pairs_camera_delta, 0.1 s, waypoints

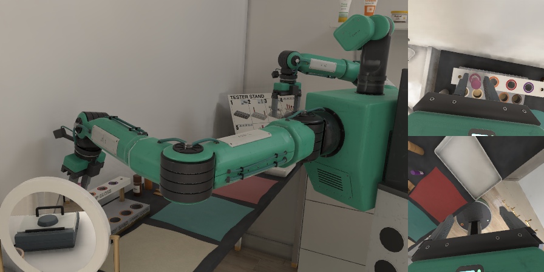R 327 -94 1547, -3 97 26, 83 -12 55, 110. L -351 152 1064, -34 86 39, 46 -21 86, 36. Base. Camera 567, 3 -97 -26

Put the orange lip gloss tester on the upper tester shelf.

R: position x=+0 y=+0 z=+0 rotation rx=+0.0 ry=+0.0 rz=+0.1 | L: position x=+1 y=-15 z=-4 rotation rx=+0.0 ry=-0.1 rz=+0.3
